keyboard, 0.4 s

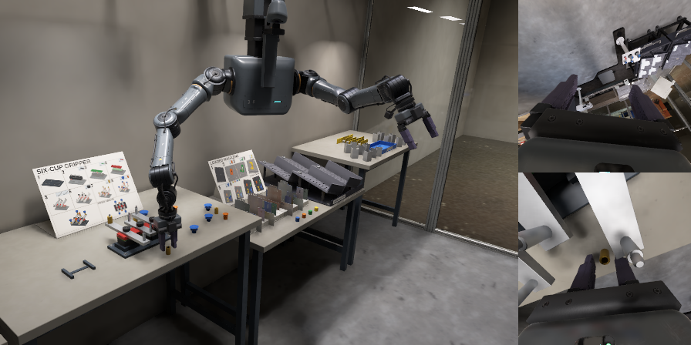R -315 772 1396, 0 100 0, 81 0 59, 36. L 591 301 1378, 50 83 -27, 83 -36 42, 94. Base. Camera 1658, 2 31 95, 100 -5 0

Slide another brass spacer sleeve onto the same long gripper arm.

R> f10
